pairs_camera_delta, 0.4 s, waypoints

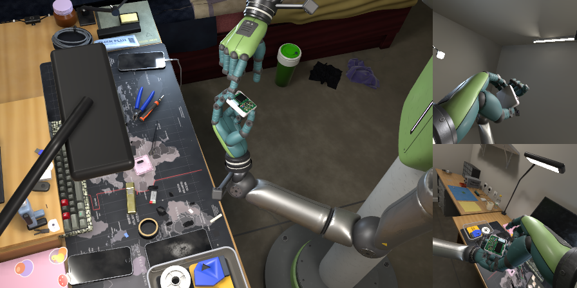R 60 -126 1014, -5 83 56, -56 44 -70, 61, tips 16 -6 124, 15 98 125, 6 43 74, -10 40 66, -21 40 59. L 54 -83 1042, 41 -61 -68, 73 67 -16, 48, tips 15 -18 124, 23 -81 125, 6 -81 125, -10 -43 56, -22 -42 51. Camera 1144, 7 -55 -83

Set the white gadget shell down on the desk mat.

R: position x=-5 y=+11 z=+12 rotation rx=-0.6 ry=-0.7 rz=+0.4 grip=-18 thumb thumb_x=+0 thumb_y=+12 thumb_z=+0 index index_x=+0 index_y=-12 index_z=+0 middle middle_x=+0 middle_y=+0 middle_z=-1 ring ring_x=+0 ring_y=+0 ring_z=+0 little little_x=+1 little_y=+0 little_z=+0 | L: position x=+0 y=+0 z=+0 grip=-15 thumb thumb_x=+4 thumb_y=-34 thumb_z=-11 index index_x=-1 index_y=+19 index_z=-3 middle middle_x=+0 middle_y=+18 middle_z=-5 ring ring_x=+0 ring_y=+0 ring_z=+0 little little_x=+1 little_y=+1 little_z=+1
